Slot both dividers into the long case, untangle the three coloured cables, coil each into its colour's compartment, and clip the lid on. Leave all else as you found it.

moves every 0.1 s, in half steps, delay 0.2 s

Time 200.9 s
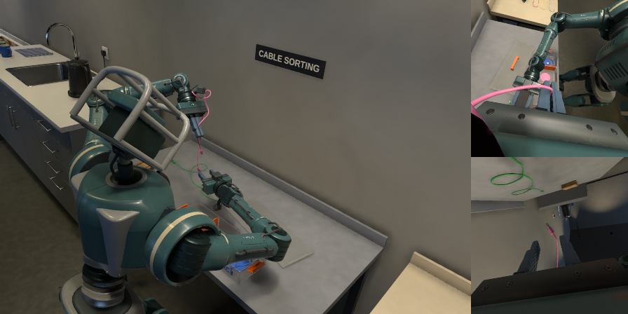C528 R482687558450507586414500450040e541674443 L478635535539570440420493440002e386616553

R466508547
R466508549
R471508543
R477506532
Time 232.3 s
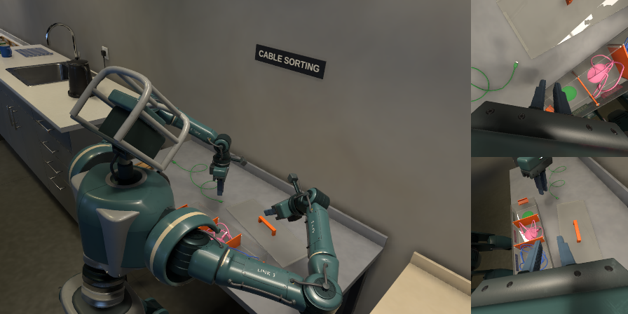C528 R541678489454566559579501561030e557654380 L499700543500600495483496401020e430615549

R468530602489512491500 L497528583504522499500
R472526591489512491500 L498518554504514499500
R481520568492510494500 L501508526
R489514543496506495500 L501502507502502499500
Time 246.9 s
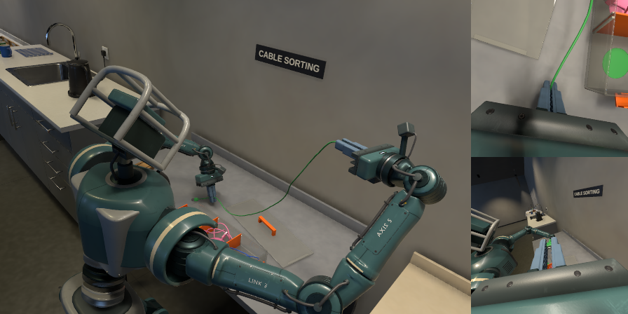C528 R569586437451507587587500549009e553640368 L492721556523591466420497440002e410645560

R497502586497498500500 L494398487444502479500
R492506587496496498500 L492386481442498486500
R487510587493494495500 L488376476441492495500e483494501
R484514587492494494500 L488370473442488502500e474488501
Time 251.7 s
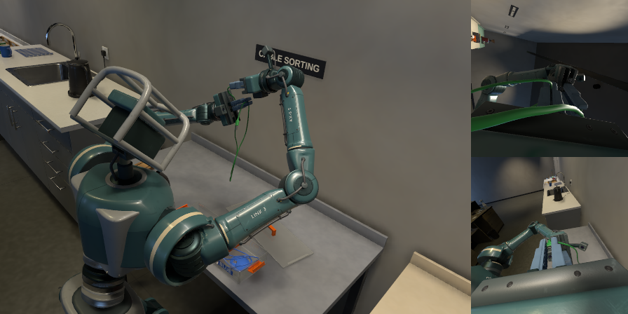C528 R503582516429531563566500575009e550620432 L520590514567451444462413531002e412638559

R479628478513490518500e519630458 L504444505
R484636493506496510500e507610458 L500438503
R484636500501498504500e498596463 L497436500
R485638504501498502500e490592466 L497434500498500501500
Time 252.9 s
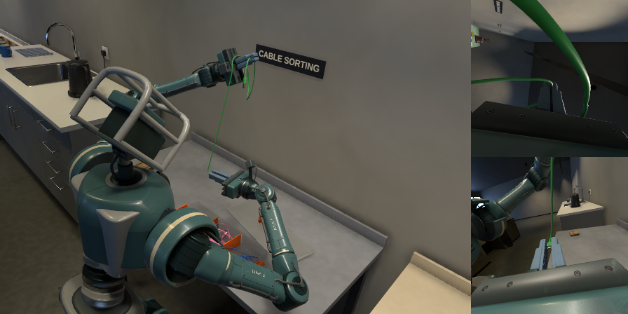C528 R490662508417502556556500583009e548687409 L521554515567452444463413531002e416613552

R497552500 L499486498
R505510496497500497500 L500520500
R516458492494500492500 L501560502
R525422487491500489500 L503596503
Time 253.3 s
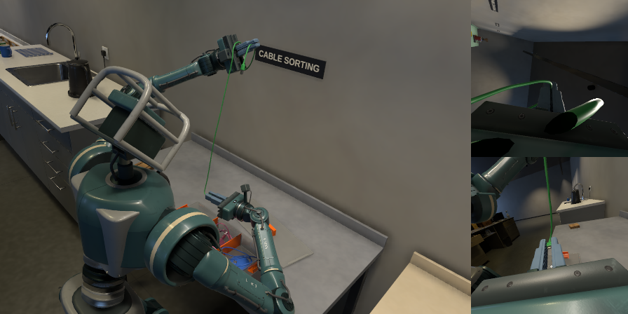C528 R488681509417500556556500583009e541696405 L521546515567452444463412531002e416607549

R530400483491500486500 L503622503
R531388482491500486500 L503634500e490590532
R533386480491498486500 L502636499e486588524
R533384480491498486500 L502636499
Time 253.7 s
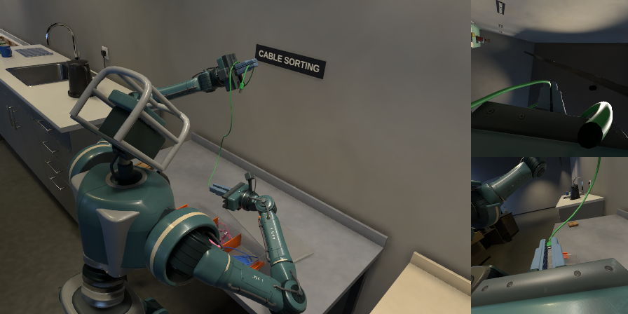C528 R492668506418510556556500583009e549685405 L521564515568452445463413531002e415620555

R533386480491500486500 L501638502
R531386482491500486500 L501636502
R528388493491502486500 L499626496
R520388509491506486500e511404535 L496616493e489560499
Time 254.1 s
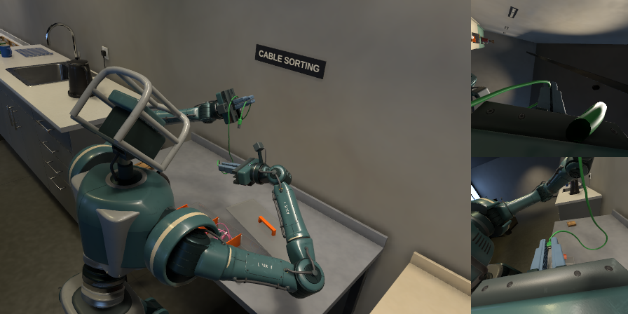C528 R500643502419522554556500583009e557667408 L521593516568451445463413531002e413639559

R510400536492512491500 L489588491
R502416561494516492500 L486558486
R514436579496520495500 L490536488
R535458585497524497500 L496522495
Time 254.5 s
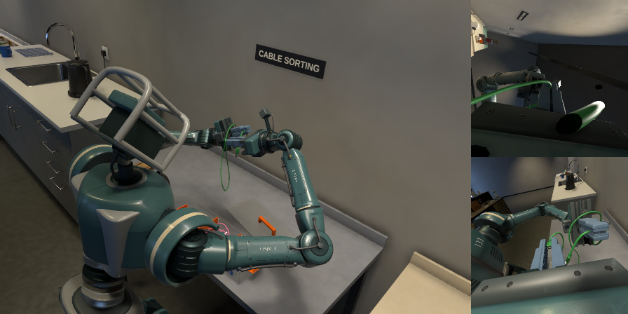C528 R504621504424533556559500581009e559648416 L520617514568451445463413531002e410653559

R555486584502526499500 L501512502
R564510582505528503500 L503504503
R564546574509526508500 L501500502
R561578564515524511500 L499498496
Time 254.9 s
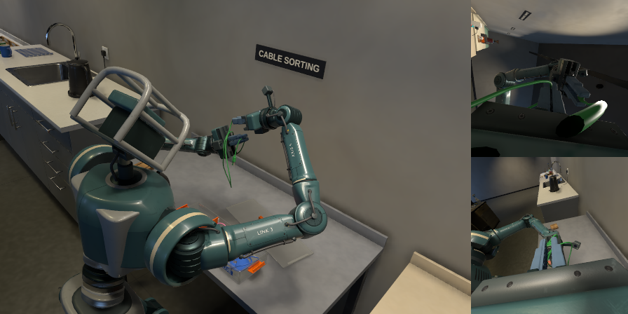C528 R510611521434536566571500570009e556637427 L519622513567451444463413531002e408657559

R547606544517518511500 L495494494
R532622526517514511500 L495488494
R519630510512508508500 L496480495
R508636501508502506500 L497474497
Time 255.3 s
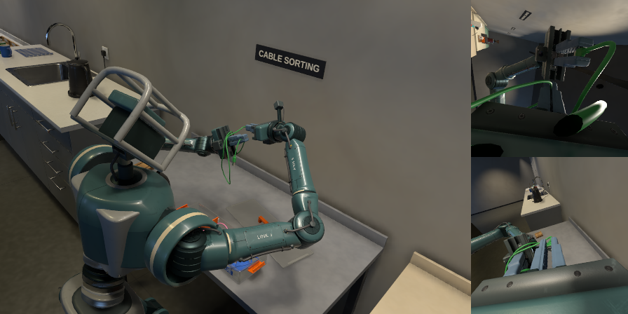C528 R522626534444526579582500558009e556649427 L519622513568452444463413531002e408657559

R505638496505500503500 L499472498
R503636495505500503500 L500474500
R503630495505500503500 L500474500
R502620496504498505500 L500476500
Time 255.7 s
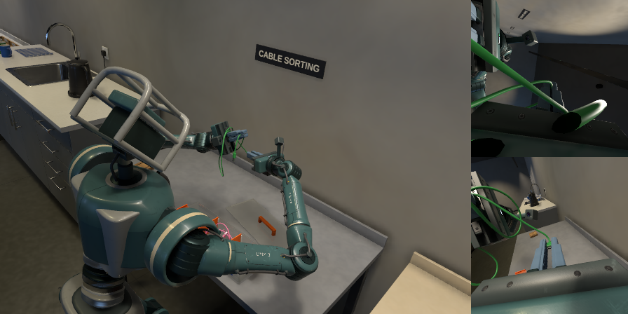C528 R525654535446517582583500555009e554670420 L518617512567451444463413531002e408655559

R500592497 L500480500
R500558497501500502500 L500488500
R502528499 L498494501
hold
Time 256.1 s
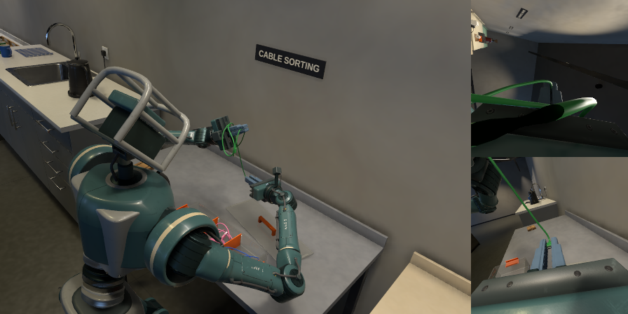C528 R525678534444512582583501556009e547685416 L518613512567451444463413531002e409652559

L500500500
hold
R500500500
hold
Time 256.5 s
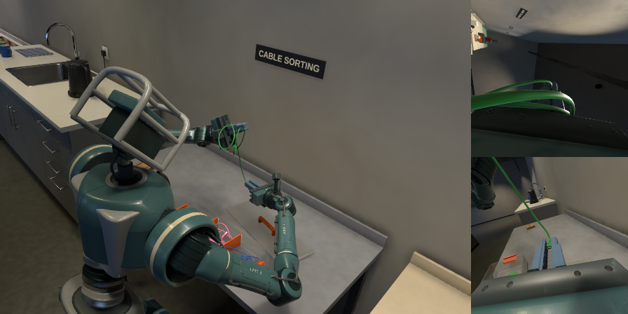C528 R525682534445512582583501556009e546687416 L518612512567451444463413531002e409652560

R500500500500500500521
hold
hold
hold
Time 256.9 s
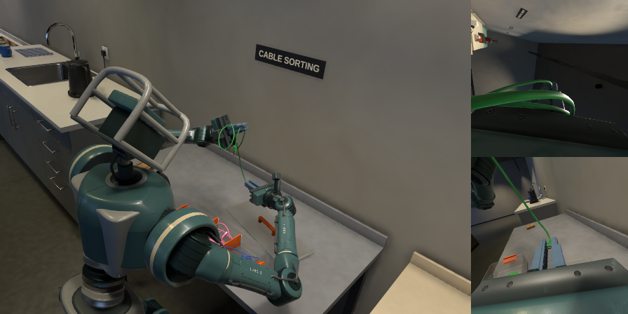C528 R525682534445512582583501556010e546687416 L518612512568451444463413531002e409652560

hold
hold
R500500497
R510498484
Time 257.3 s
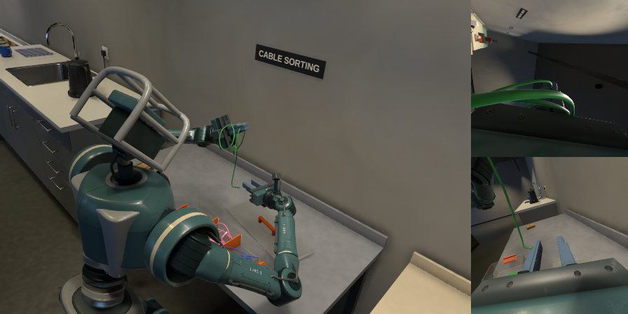C528 R525682534445512582583501556030e546687416 L518612512568452444463413531002e409652560

R523494465
R539490441
R548490423
R551486411497498497500e518478422 L497500500503502500500
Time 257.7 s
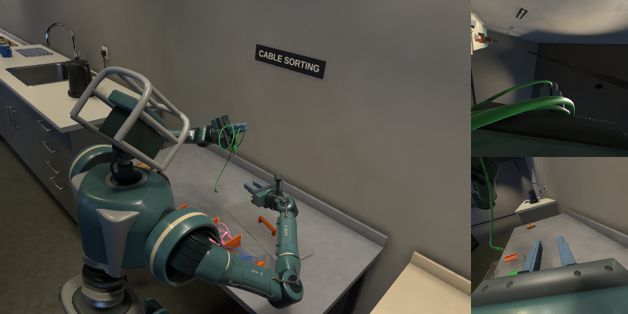C528 R527681530445512582583501556030e547687412 L518612512568451444463413531002e409652560

R547486403495496494500 L493502498503504500500
R542482397488492489500 L487504497504506502500
R534482391483490486500 L479508494505508503500
R529480388479488484500 L471510493507512505500
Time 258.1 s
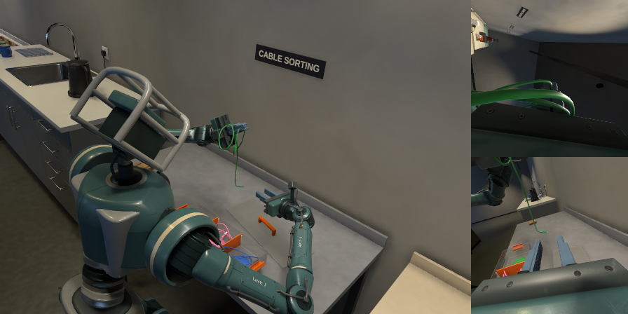C528 R538678512444515582583500556030e550683396 L517612512567452443463412531002e408651560

R526482384477488482500 L462512492509516505500
R526480384477488482500 L453514490511520507500
R524480386477488482500 L446518488514524507500
R524478386482488484500 L439520486515526508500e466464497
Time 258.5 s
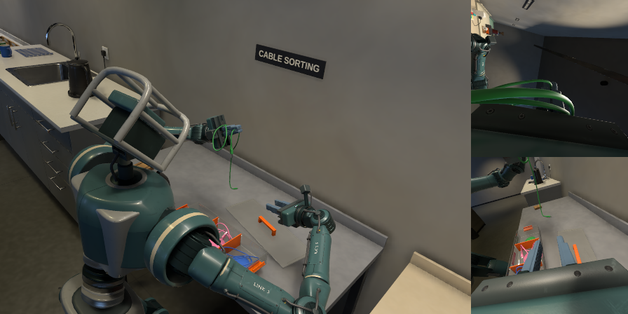C528 R544675489441533574578499562030e552672379 L512614511563457435469410529002e403647560

R526480387483490486500 L434522487516528510500
R522484408487492490500 L432522487516530510500
R516488432492494494500 L432524487518530509500
R509494464495496497500 L432524487518530509500
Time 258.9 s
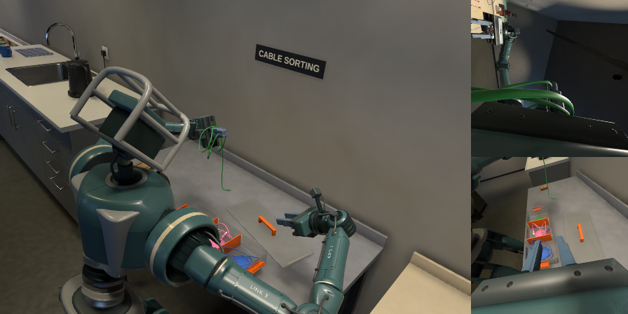C528 R550670464441549564573499568030e550660364 L499618508552468421479405524002e395640560

R503498487 L433522488516528510500
L437520490515526508500
L444518492514524507500
L453514490512520505500
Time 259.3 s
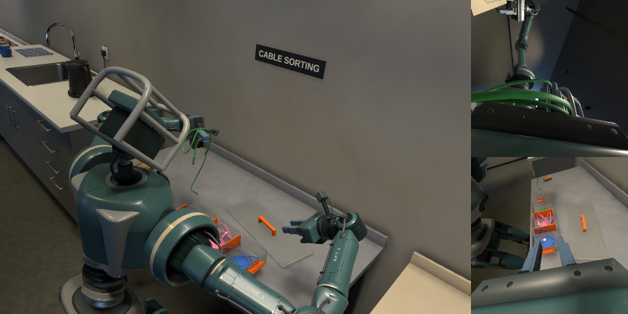C528 R552668455441554560571500570030e548655359 L484623505536482408491402516002e389637559

L461512494509516505500e489488496
L469510494507514505500
L478508495505510503500
L487504497504506502500
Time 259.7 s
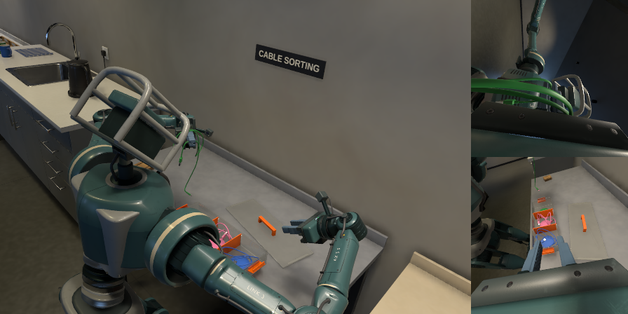C528 R552668455441554560571500570030e548655359 L474627504523492403497400508002e386636558

L492502499
hold
hold
hold
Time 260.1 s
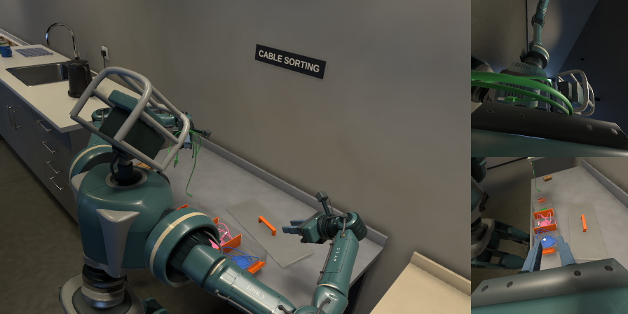C528 R552668455441554560571500570030e548655359 L470628503518495402499400505002e385635557

hold
hold
hold
L506518495
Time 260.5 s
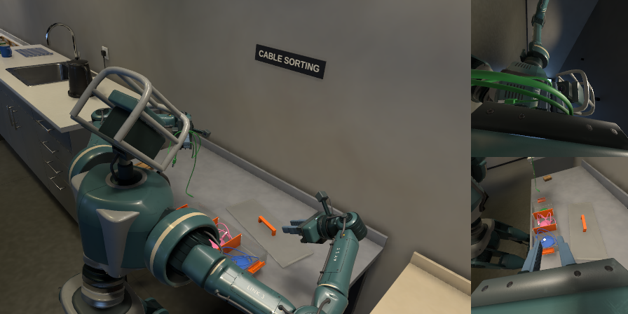C528 R552668455441554560571500570030e548655359 L470628503518495402499400505002e385635557

L509540489
L514558486
L514566486
L512572490
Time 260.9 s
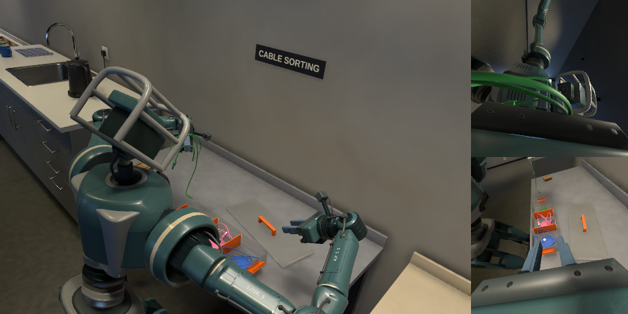C528 R552668455441554560571500570030e548655359 L471632502518495402499400505002e386636558

L509574498
L509574508503500500500e518516503
L513572518507500502500
L515568524508500501500
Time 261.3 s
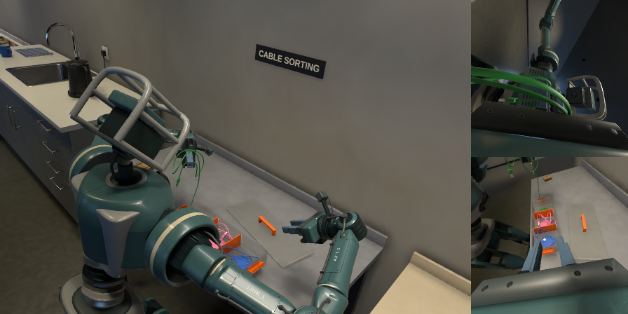C528 R552668455441554560571500570030e548655359 L474646500518494402499400505002e389642559

L515568527508500501500
L516570528508500501500
L516568528510500502500
L517568527508500501500
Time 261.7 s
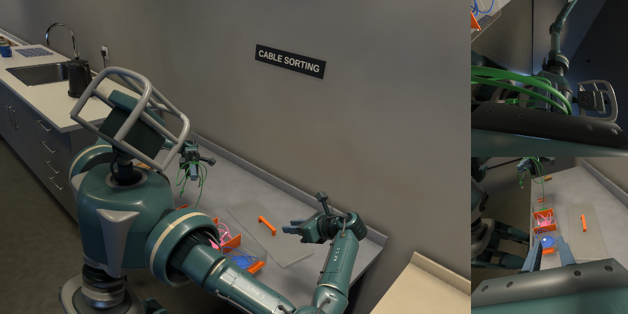C528 R552668455441554560571500570030e548655359 L476661505518499402500400501002e393645560

L517568527507500502500e530514501
L517570527507500502500
L515568524510500502500
L511570519515500503500
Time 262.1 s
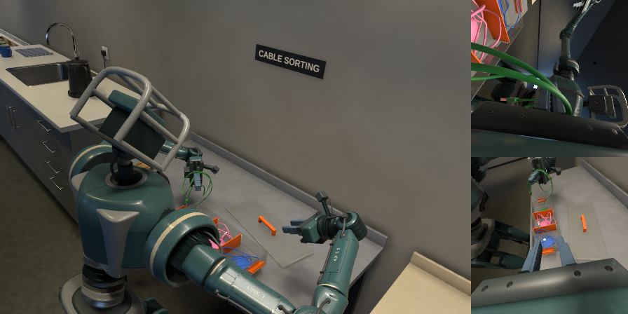C528 R552668455441554560571500570030e548655359 L480676511517505402501400495002e399649560

L505568512521500503500
L495558494528500505500
L486550483534498506500
L482544481539498506500e481464503
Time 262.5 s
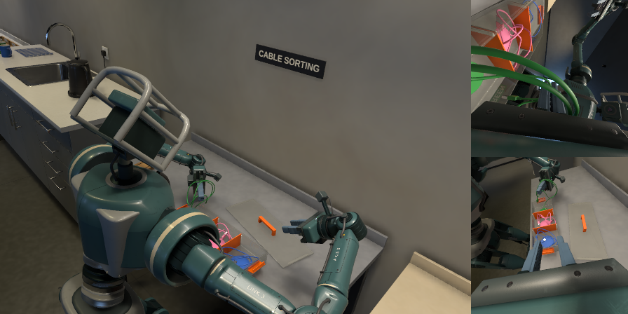C528 R552668455441554560571500570030e548655359 L482691515517515403502401485002e404652560

L484540487539500506500
L486538496539500506500
L488538505539500506500
L492536512539500506500
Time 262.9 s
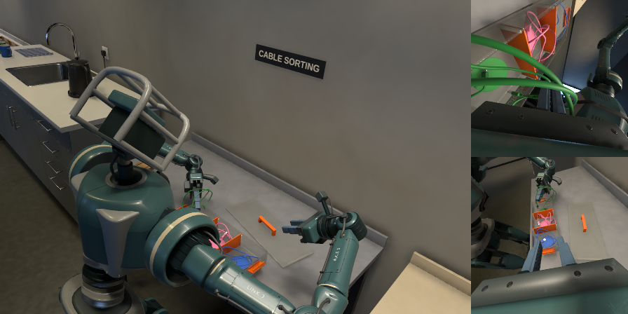C528 R552668455441554560571500570030e548655359 L479701511516541410507409460002e401647560

L496534517538500508500
L498534520538500508500
L497534521539500506500
L495532519539500506500
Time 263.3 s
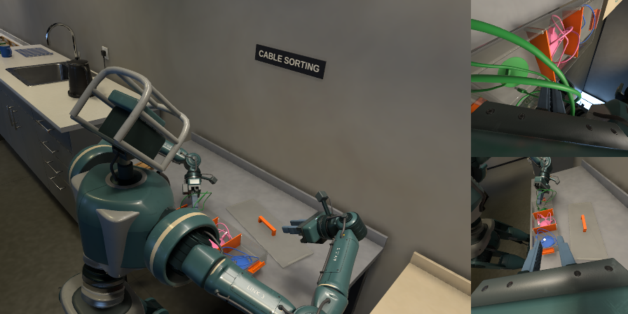C528 R552668455441554560571500570030e548655359 L477708513513565425511424436002e401641560

L497530518539500506500e516474497
L497530518540500508500e522484498
L496528517538500508500e526490497
L497526515538500508500e530488496
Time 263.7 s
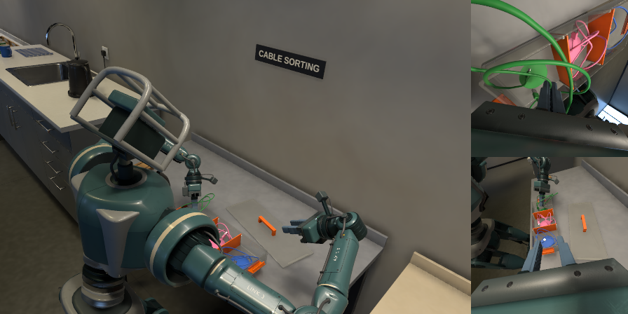C528 R552668455441554560571500570030e548655359 L476715518510584447514446417002e405634559

L497526515539500506500e529494497
L497524515536500506500e527504498
L497520513529500504500e524508498
L499514508521500503500e517504499
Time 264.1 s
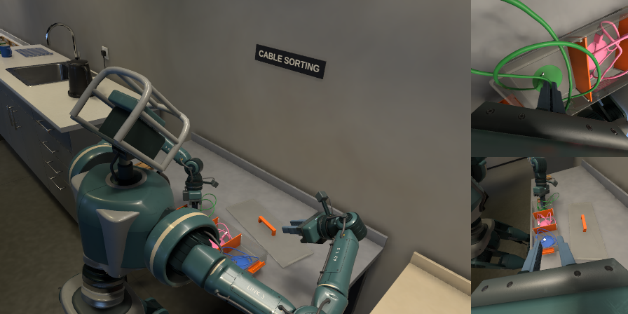C528 R552668455441554560571500570030e548655359 L476721521505596473516473405002e411632559

L499508506513500503500e516500497
hold
hold
hold
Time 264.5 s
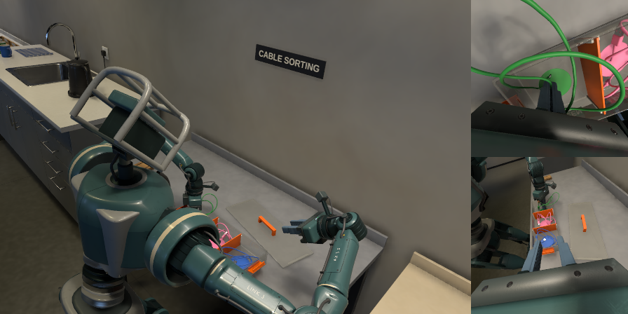C528 R552668455441554560571500570030e548655359 L475724523502599489517489402002e415633558

hold
hold
hold
L500502500500500500510
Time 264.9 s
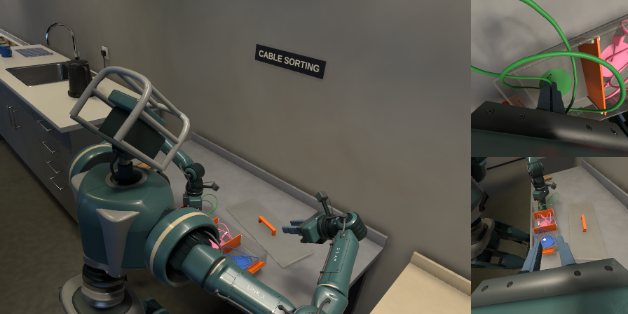C528 R552668455441554560571500570030e548655359 L475724523502599490517490402002e415633558

L500502500500500500508
hold
hold
L497496500
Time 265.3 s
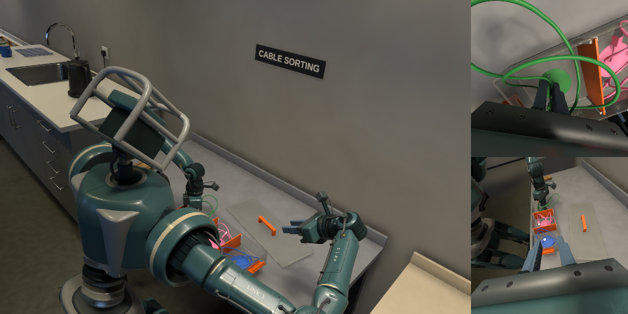C528 R552668455441554560571500570030e548655359 L476724523502599490517490402009e415633558

L497478500
L498454501
L501436502
L503426503
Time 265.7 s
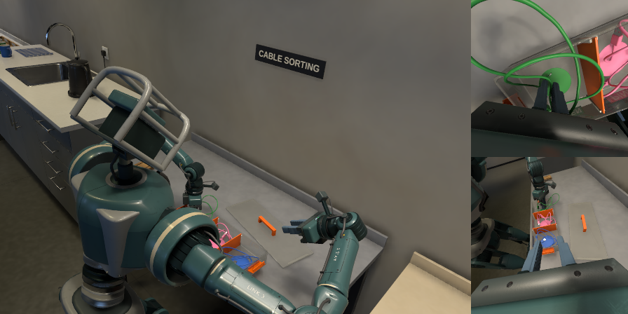C528 R552668455441554560571500570030e548655359 L475722523502599490517490402010e414632558

L505416506
L511410509e484456490
L513406513
L513414513
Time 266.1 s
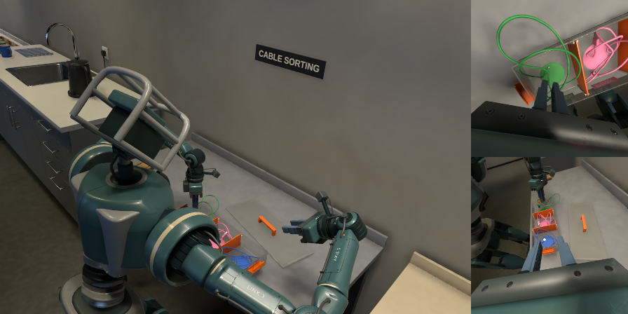C528 R552668455441554560571500570030e548655359 L476707524502599490517490402010e410625557

L509436511
L506460508
L503482503
hold
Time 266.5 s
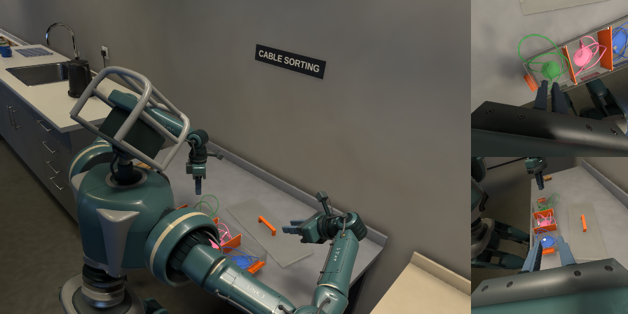C528 R552668455441554560571500570030e548655359 L478689526502599490517489402010e407618555

hold
hold
hold
hold
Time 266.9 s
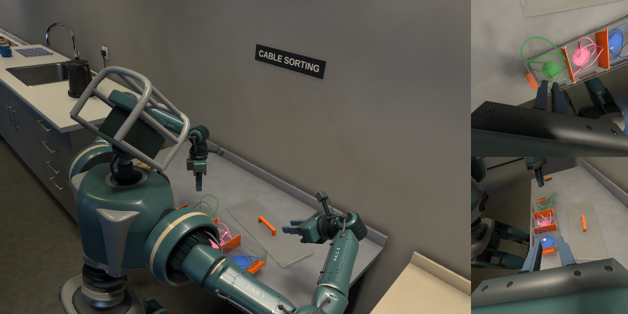C528 R552668455441554560571500570030e548655359 L479687527502599489517489402010e407617555

hold
hold
L505506506503512500540
L511512509504526499540
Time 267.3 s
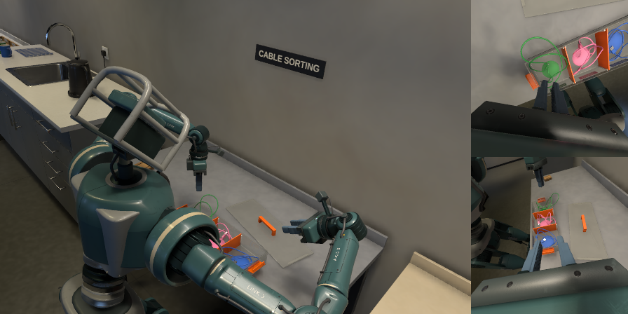C528 R552668455441554560571500570030e548655359 L479687527502599490517489402010e407617555

L517520517504544499540
L519526520506558498540
L523528525507564496540e527514501
L523528525507566496540e526512499
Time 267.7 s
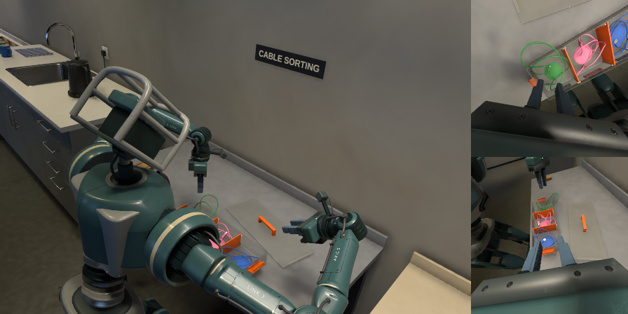C528 R552668455441554560571500570030e548655359 L481689529501600491500491400029e410619556

L525528524506568498538
L524530522506566498500
L519536520506556498500
L517542517506546498500
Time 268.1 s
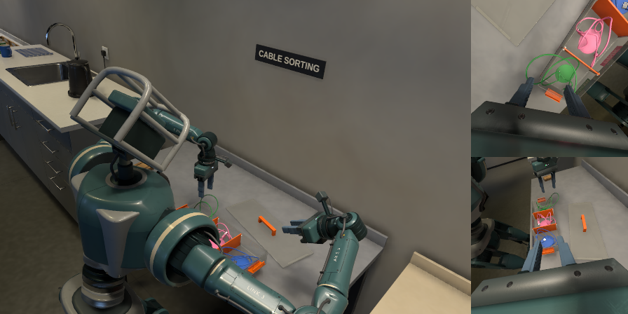C528 R552668455441554560571500570030e548655359 L486695534499600496453496412065e415623556

L512546511503528497500
L504550505502514499500
L501544502
L500536500500500500460
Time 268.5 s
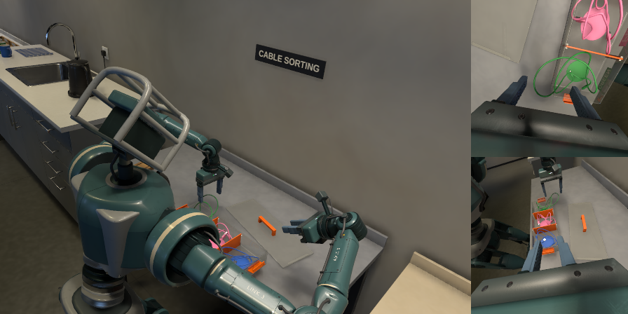C528 R552668455441554560571500570030e548655359 L489704537500600499427499432085e419628556

L500522500500500500460
L500508500500500500460
L500500500500500500460
L500500500500500500460
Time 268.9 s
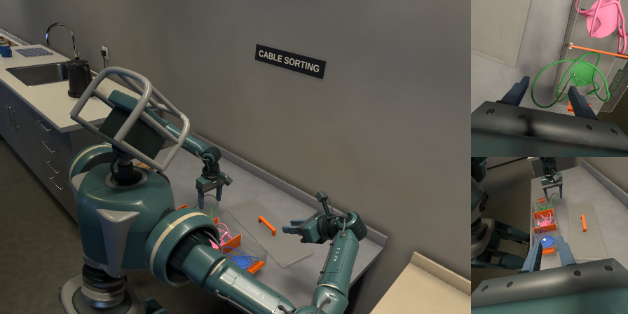C528 R552668455441554560571500570030e548655359 L489711537500600499425500434073e421632557

L500500500500500500460
L500500500500500500460
L499500498500500500490
L500500500500500500490
